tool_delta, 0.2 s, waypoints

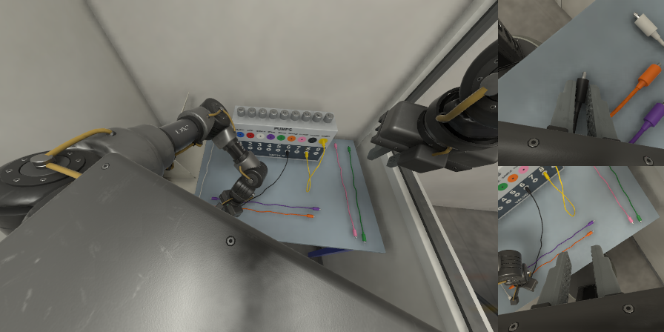R 255 258 179, 16 94 30, 88 0 -47, 25. L -123 744 201, -51 82 -28, -48 0 88, 14. Base. Head 28 58. Camera 1610, 0 85 53, 100 0 0

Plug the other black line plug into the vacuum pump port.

R500500500 L499500502500499500499 B500500500 E500499
